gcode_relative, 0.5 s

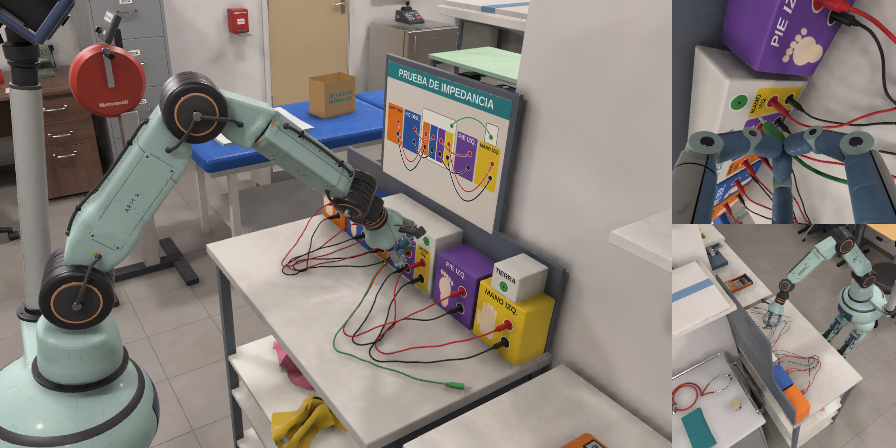R 634 -46 1011, 62 17 -77, -78 7 -62, 4, tips 0 -11 131, 9 4 133, -9 3 134. Camera -59 -963 1677, 44 77 -47, 87 -49 1

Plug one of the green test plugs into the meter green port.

G91 G1 X15.6 Y6.5 Z-3.9 A0.7 B-0.1 C0.0 S0.0
